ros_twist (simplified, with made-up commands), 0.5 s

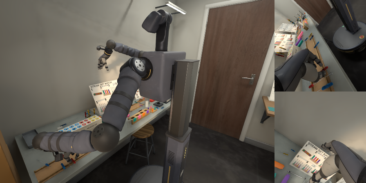R 586 38 438, 0 0 -100, 100 0 0, 96, tips 15 -12 123, 21 106 124, 4 106 125, -13 107 122, -28 104 102. L 257 502 40, 17 0 -99, -1 100 0, 6, tips 15 -32 125, 16 -63 126, 7 -44 74, -9 -40 66, -21 -39 59. Base. Camera -343 685 603, 61 -73 -32, -76 -65 1

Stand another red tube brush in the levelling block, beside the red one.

right_twist: {linear: {x: 0.000, y: 0.000, z: 0.000}, angular: {x: 0.00, y: 0.00, z: 0.00}}
right_gripper: {position: 0.096}
right_thumb: {thumb_x: 0.000, thumb_y: 0.000, thumb_z: 0.000}
right_index: {index_x: 0.000, index_y: 0.000, index_z: 0.000}
right_middle: {middle_x: 0.000, middle_y: 0.000, middle_z: 0.000}
right_ring: {ring_x: 0.000, ring_y: 0.000, ring_z: 0.000}
right_little: {little_x: 0.000, little_y: 0.000, little_z: 0.000}
left_twist: {linear: {x: 0.000, y: -0.001, z: -0.029}, angular: {x: 0.00, y: 0.00, z: 0.00}}
left_gripper: {position: 0.006}
left_thumb: {thumb_x: 0.000, thumb_y: 0.000, thumb_z: 0.000}
left_index: {index_x: 0.000, index_y: 0.000, index_z: 0.000}
left_middle: {middle_x: 0.000, middle_y: 0.000, middle_z: 0.000}
left_ring: {ring_x: 0.000, ring_y: 0.000, ring_z: 0.000}
left_little: {little_x: 0.000, little_y: 0.000, little_z: 0.000}
cmd_vel: {linear: {x: 0.000, y: 0.000}, angular: {z: 0.000}}
